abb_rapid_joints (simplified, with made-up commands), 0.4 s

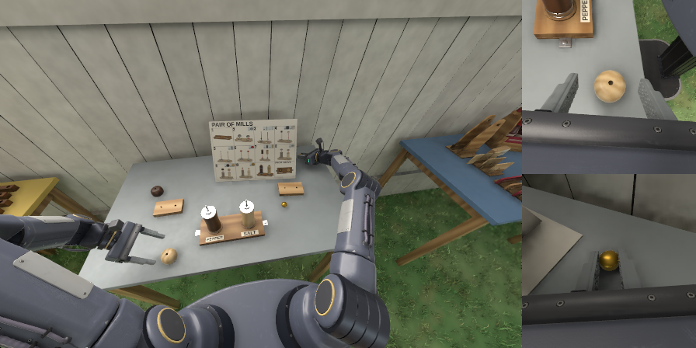R joints 29 76 9 31 42 43 87, 787 -369 18, 75 43 -50, 50 -87 0, 23. L joints 33 27 -12 106 21 71 29, 326 312 79, -9 -71 -70, -99 13 0, 77. Torso joints 523. Base. Camera 52 -12 697, 67 -11 -73, -15 -99 0
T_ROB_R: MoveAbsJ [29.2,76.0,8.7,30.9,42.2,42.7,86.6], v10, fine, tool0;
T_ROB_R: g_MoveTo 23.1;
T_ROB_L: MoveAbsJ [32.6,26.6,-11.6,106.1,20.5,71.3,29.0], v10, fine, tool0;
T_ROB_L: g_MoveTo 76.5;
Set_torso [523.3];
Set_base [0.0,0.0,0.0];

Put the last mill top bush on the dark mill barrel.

T_ROB_R: MoveAbsJ [29.1,76.0,8.6,30.8,42.1,42.8,86.7], v10, fine, tool0;
T_ROB_R: g_MoveTo 0.0;
T_ROB_L: MoveAbsJ [33.3,26.9,-12.0,106.0,20.0,70.8,28.1], v30, fine, tool0;
Set_base [0.2,0.1,0.0];
